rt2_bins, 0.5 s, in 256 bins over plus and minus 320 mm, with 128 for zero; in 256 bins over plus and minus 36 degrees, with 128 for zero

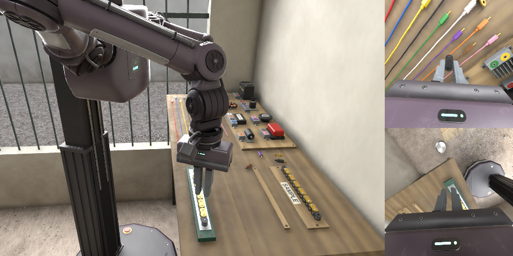R 423 -337 193, 0 0 -100, -100 9 0, 10. L 219 660 79, 0 1 -100, 49 87 1, 17. Base. Camera 514 -845 596, -21 88 -44, 97 24 2

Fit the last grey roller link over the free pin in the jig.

0 128 128 128 128 128 128 231 137 73 130 128 128 99 255 128 128 128
